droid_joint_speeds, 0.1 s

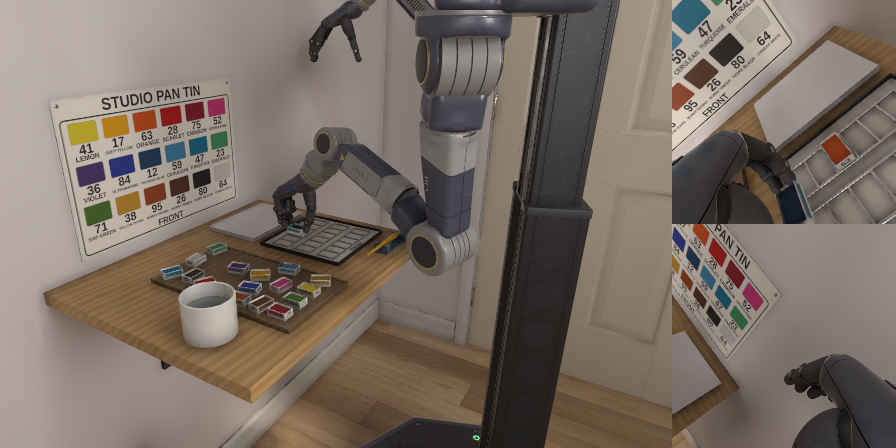R joints 92 88 -45 111 93 -98 18, 366 -383 409, 0 0 -100, 100 0 0, 96, tips 15 -12 123, 21 106 124, 4 106 125, -13 107 122, -28 104 102. L joints -74 11 33 101 -16 -74 15, 397 -65 65, 2 0 -100, -91 41 -2, 34, tips 15 -22 124, 24 -71 125, 7 -72 125, -10 -42 56, -22 -42 51. Torso joints 674. Base. Camera 117 965 495, 17 -91 -37, -98 -18 0

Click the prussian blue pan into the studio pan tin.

[0.00, 0.00, 0.00, 0.00, 0.00, 0.00, 0.00, 0.00, 0.000, 0.000, 0.000, 0.000, 0.000, 0.000, 0.000, 0.000, 0.000, 0.000, 0.000, 0.000, 0.000, 0.000, 0.000, -0.29, 0.11, -0.24, -0.21, -0.41, -0.08, 0.64, 0.80, 0.000, 0.000, 0.000, 0.000, 0.000, 0.000, 0.000, 0.000, 0.000, 0.000, 0.000, 0.000, 0.000, 0.000, 0.000, 0.000, 0.000, 0.000, 0.00]
